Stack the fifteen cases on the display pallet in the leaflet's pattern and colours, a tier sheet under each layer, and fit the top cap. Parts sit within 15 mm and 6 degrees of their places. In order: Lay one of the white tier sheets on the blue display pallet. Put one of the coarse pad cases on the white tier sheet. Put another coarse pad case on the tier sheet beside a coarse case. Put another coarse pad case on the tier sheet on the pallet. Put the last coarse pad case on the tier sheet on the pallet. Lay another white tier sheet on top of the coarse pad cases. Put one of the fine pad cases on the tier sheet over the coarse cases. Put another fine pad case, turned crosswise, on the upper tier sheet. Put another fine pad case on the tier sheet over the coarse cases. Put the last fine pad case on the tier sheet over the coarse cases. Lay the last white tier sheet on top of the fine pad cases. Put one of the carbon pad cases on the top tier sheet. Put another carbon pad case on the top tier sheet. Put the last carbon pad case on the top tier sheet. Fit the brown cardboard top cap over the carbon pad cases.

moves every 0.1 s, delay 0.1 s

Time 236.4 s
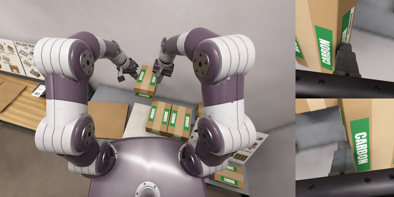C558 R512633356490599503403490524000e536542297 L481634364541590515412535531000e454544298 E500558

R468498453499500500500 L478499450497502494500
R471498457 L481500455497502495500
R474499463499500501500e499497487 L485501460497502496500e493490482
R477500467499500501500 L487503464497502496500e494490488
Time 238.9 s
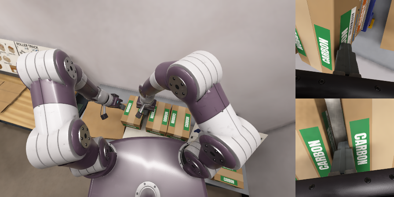C558 R497664326495600500403495523000e524550294 L465665335549586512416544531000e443552300 E500558

R504497499 L499499498
R503490498 L499500499
R502483498 L500502499
R501477498 L500504498
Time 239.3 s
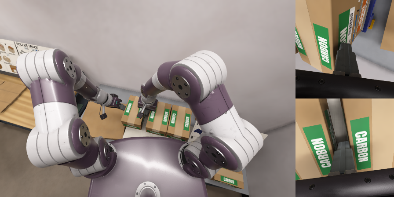C558 R498661326493600501403493522000e526547292 L464665335550586511416545531000e442553301 E500558

R502475499 L501504498
R506481498 L506502498
R510489497 L510500497
R513492496 L512499496
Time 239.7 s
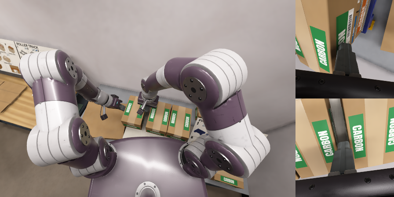C558 R499652326493600501403493522000e531543287 L466667335551586511417545531000e443554302 E500558

R513491496 L513499495
R512491496 L513499495
R511493496 L511499496
R507496497 L504498498
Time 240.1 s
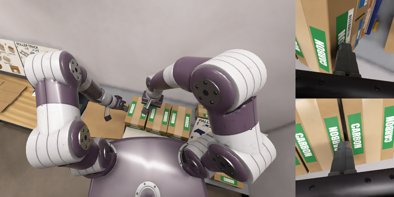C558 R504649325493600501403493523000e534541284 L471667333550586511416545531000e446553301 E500558

L498495500
L497488501
R500499499 L499479500
R501497499 L500468499
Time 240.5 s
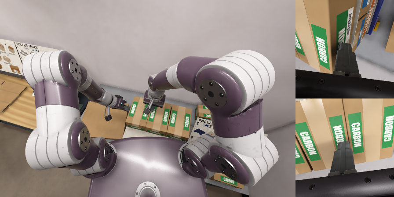C558 R506648324493600501403493523000e535541283 L471663333550586511416545531000e446550297 E500558

R502495498 L500462499
R502494499 L500467500
R501494499e500495500 L500477500e501492490
L500488500
